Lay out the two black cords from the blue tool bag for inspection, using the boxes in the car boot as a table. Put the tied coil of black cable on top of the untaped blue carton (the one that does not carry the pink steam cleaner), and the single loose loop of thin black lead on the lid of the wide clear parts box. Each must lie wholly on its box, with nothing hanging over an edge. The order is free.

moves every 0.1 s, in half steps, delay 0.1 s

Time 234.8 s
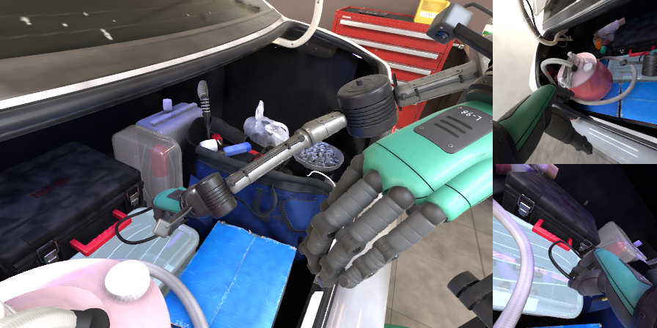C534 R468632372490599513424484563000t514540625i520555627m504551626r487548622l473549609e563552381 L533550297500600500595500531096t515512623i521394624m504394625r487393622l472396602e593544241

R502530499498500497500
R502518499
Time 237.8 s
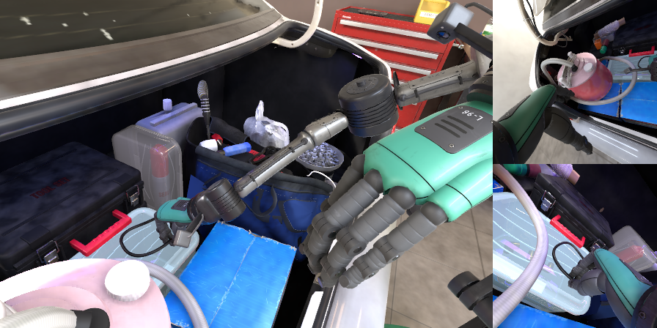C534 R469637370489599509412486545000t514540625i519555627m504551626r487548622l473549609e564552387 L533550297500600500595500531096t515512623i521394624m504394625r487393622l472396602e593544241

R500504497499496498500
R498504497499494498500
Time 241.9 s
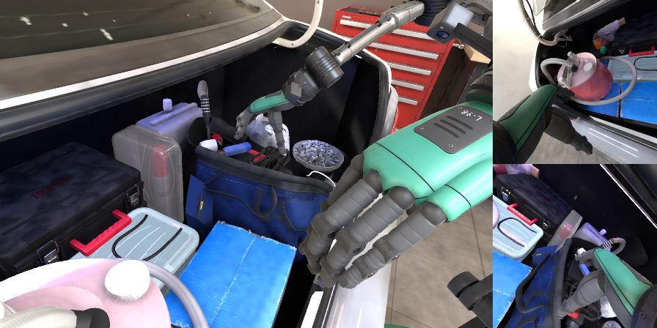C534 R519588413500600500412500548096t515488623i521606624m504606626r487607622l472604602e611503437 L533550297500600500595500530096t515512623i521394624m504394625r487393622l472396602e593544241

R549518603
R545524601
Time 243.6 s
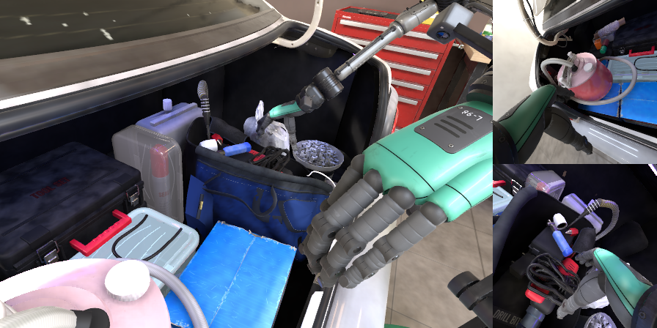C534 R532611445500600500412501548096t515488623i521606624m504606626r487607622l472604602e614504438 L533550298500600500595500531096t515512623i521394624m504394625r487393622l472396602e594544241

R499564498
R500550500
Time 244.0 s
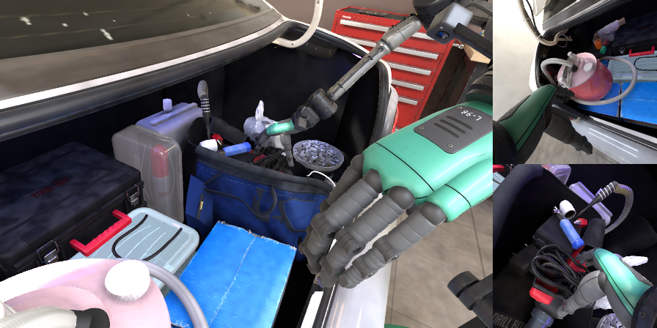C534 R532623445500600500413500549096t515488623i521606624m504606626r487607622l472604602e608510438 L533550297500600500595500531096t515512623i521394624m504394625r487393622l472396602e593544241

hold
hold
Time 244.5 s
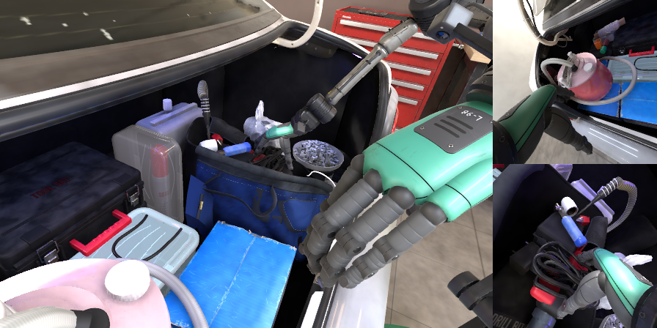C534 R532624445500600500413500549096t515488623i521606624m504606626r487607622l472604602e608511437 L533550297500600500595500531096t515512623i521394624m504394625r487393622l472396602e594544241

Rt500507501i500495501m500495499r500495500l500497502
hold
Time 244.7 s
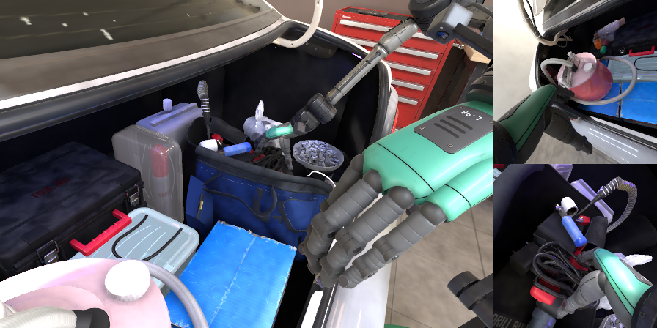C534 R532624445500600500413500549096t515490624i521603625m504604625r487604622l472603603e608511437 L533550297500600500595500531096t515512623i521394624m504394625r487393622l472396602e593544241

Rt500506501i500493501m500495500r500495500
Rt500500501i500494500m500494500r500495500l501497502
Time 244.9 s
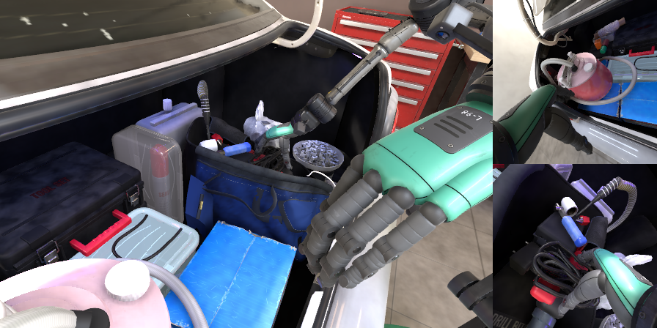C534 R532624445500600500413500549093t515493623i521601625m504601625r487602622l472602604e608511437 L533550297500600500595500531096t515512623i521394624m504394625r487393622l472396602e593544241

Ri500499500m500494500r500495500l501496502
Rm500495500r500495500
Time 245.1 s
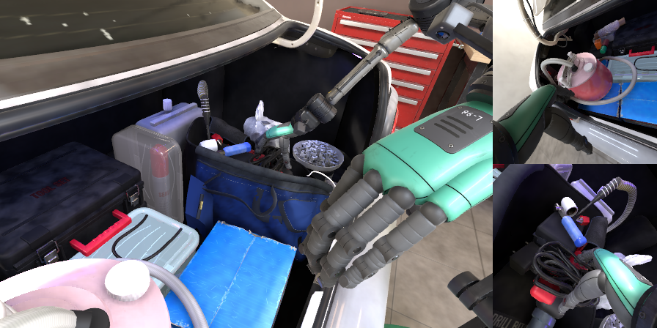C534 R532624445500600500413500549089t515493625i521597625m504597625r487598622l472599605e608511437 L533550298500600500595500531096t515512623i521394624m504394625r487393622l472396602e593544241

Rm500495500r500495500l500498501
Rm500494500r500495500l500497502
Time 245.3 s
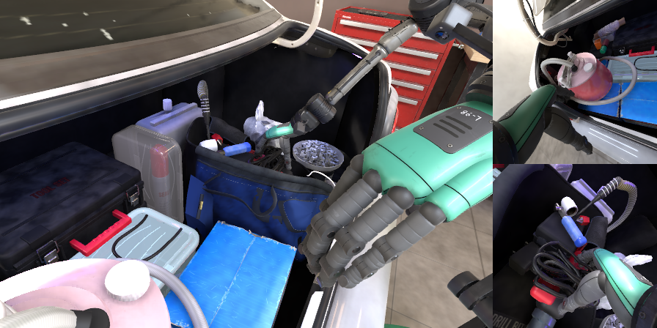C534 R532624445500600500413500549090t515492624i521600625m504594625r487595622l473598606e608511437 L533550297500600500595500531096t515512623i521394624m504394625r487393622l472396602e593544241

Rm500499500r500495500l500496502
Rt500512502i499493501m500497500r500497500l500495502
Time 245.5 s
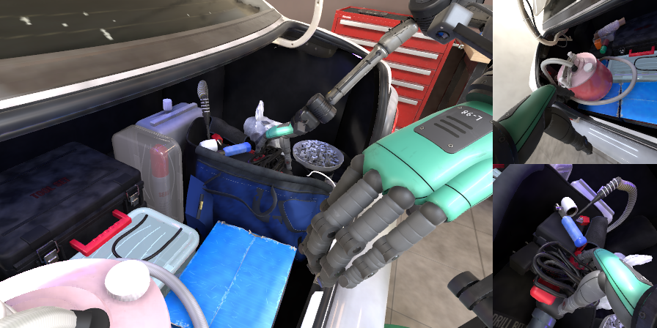C534 R532624445500600500413500549089t515492624i521600625m504593625r487592622l473595607e608511437 L533550298500600500595500531096t515512623i521394624m504394625r487393622l472396602e593544241

Rt500525503i499486502m500495500r500499500l500498501
Rt501535502i499481502m500491500r500499500l500498501
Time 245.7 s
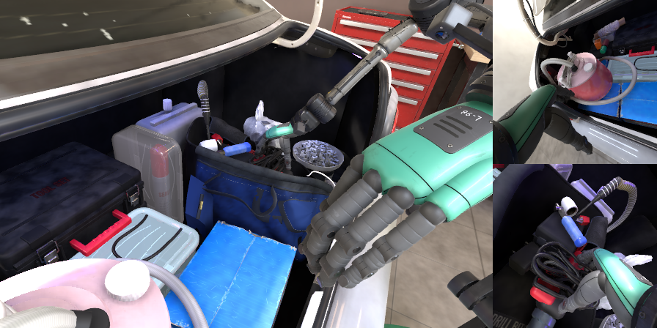C534 R532624445500600500413500549080t515499626i521595626m504592625r487591622l473592608e608511437 L533550298500600500595500531096t515512623i521394624m504394625r487393622l472396602e593544241

Rm500490500r500495500
Rt501529500i500484501m500489500r500494500
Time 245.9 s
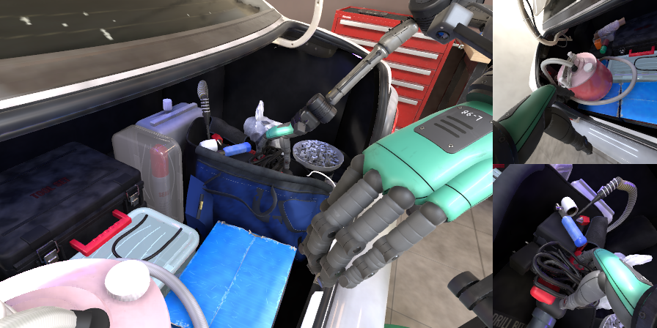C534 R532624445500600500413500549078t515501626i521594626m504592625r487591622l473592608e608511437 L533550297500600500595500531096t515512623i521394624m504394625r487393622l472396602e593544241

Rm500489499
R502496499r501494500
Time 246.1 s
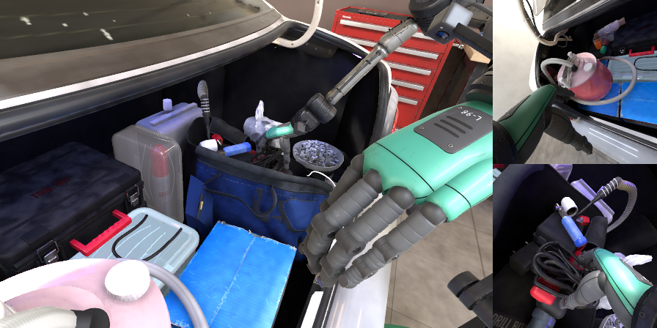C534 R532624445500600500413500549077t516500626i521594626m504592625r487590622l473591608e608511437 L533550298500600500595500531096t515512623i521394624m504394625r487393622l472396602e593544241

R502478499
R500456500
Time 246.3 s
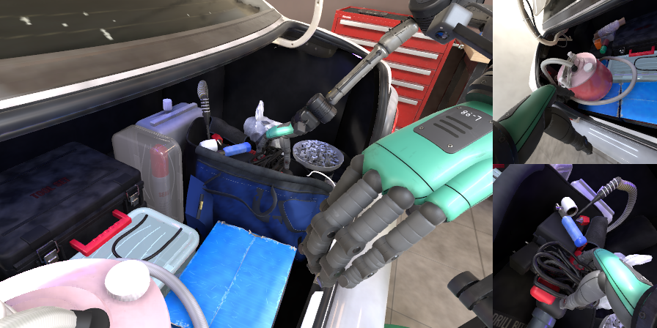C534 R532623445500600500413501549077t516500626i521593626m504592625r487590621l473591608e609510438 L533550298500600500595500531096t515512623i521394624m504394625r487393622l472396602e593544241

R500432500
R500414500
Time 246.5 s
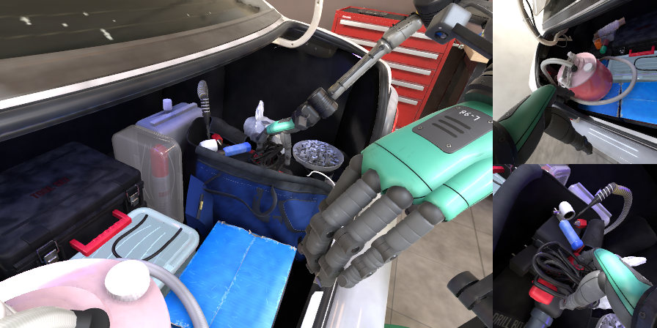C534 R532616445500600500413500549077t516500626i521593626m504592625r488590621l473591608e612506438 L533550298500600500595500531096t515512623i521394624m504394625r487393622l472396602e593544241

R500396500e548450498
R498388494t499529500
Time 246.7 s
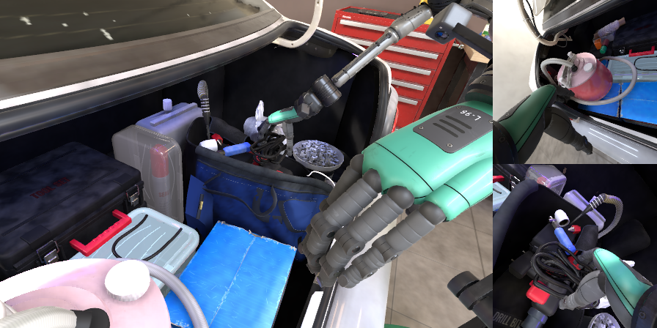C534 R532606445500600500413500549077t516500626i521593626m504592625r488590621l473591608e616501438 L533550298500600500595500531096t515512623i521394624m504394625r487393622l472396602e593544241

R493390476
R488402452500498500500
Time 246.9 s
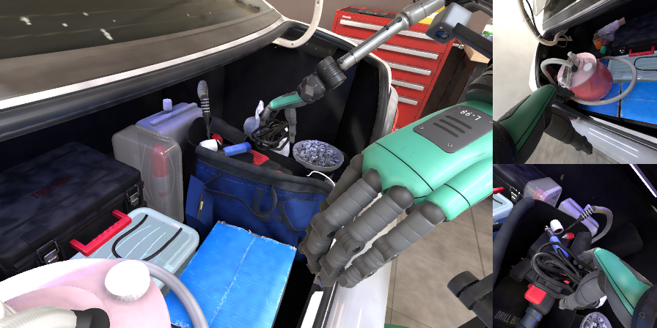C534 R532595443500600500413500549077t516500626i521593626m504592625r488590621l473591608e621496437 L533550298500600500595500531096t515512623i521394624m504394625r487393622l472396602e593544241

R480430423500496500500
R476458404500496500500
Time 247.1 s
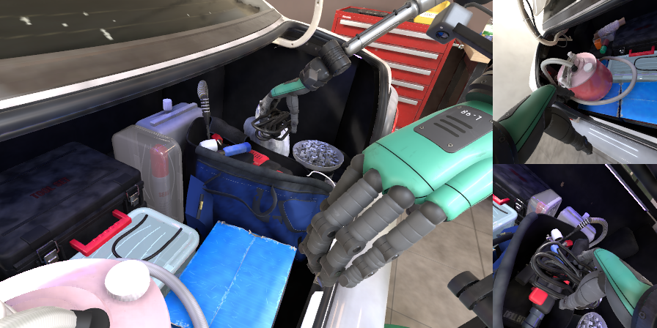C534 R530587436500600500412500548077t516500626i521593626m504592625r488590621l473591608e622493436 L533550298500600500595500531096t515512623i521394624m504394625r487393622l472396602e593544241

R473482389499496498500
R472494388500494500500
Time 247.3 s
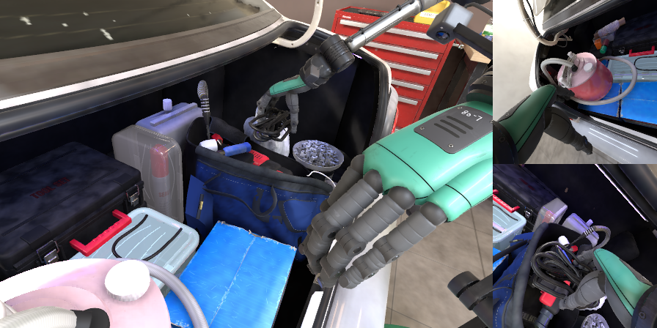C534 R527585425501600500412500547077t516500626i521593626m504592625r488590621l473591608e620495437 L533550297500600500595500531096t515512623i521394624m504394625r487393622l472396602e594544241

R472500388498494501500
R472500388498494501500
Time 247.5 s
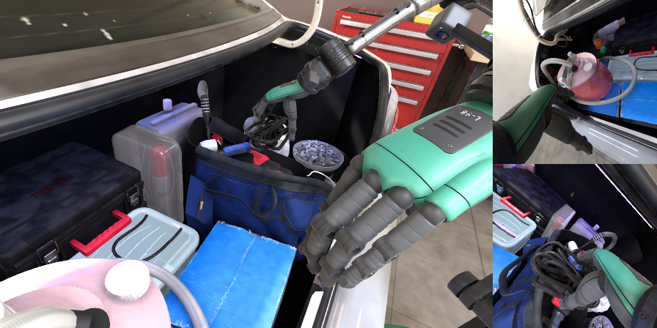C534 R524585413500600500411500545077t516500626i521593626m504592625r488590621l473591608e615499437 L533550298500600500595500531096t515512623i521394624m504394625r487393622l472396602e593544241

R472498388
R473498386500496500500t498528500
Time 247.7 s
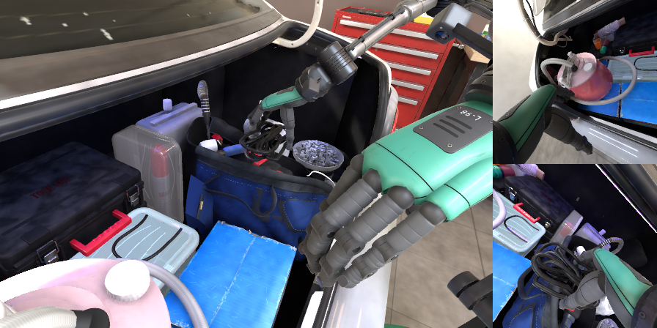C534 R521585402500600500410500543077t516500626i521593626m504592625r488590621l473591608e608504437 L533550298500600500595500531096t515512623i521394624m504394625r487393622l472396602e593544241

R472498388498494501500
R472500388498494501500
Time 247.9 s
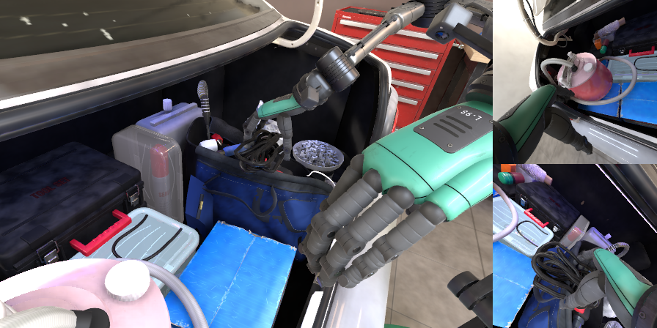C534 R518585390500600500409500542077t515500626i521593626m504591625r488590621l473591608e600510435 L533550298500600500595500531096t515512623i521394624m504394625r487393622l472396602e593544241

R473502389500494500500
R474508391500494500500
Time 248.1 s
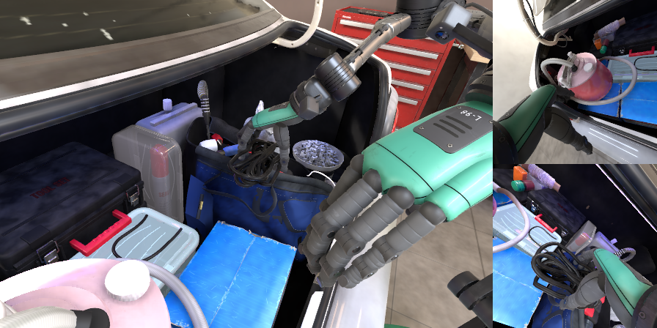C534 R515586379501600500408501540077t515500626i521593626m504591625r488590621l473591608e592518432 L533550298500600500595500531096t515512623i521394624m504394625r487393622l472396602e593544241

R475526395
R478548407498496501500e433564444
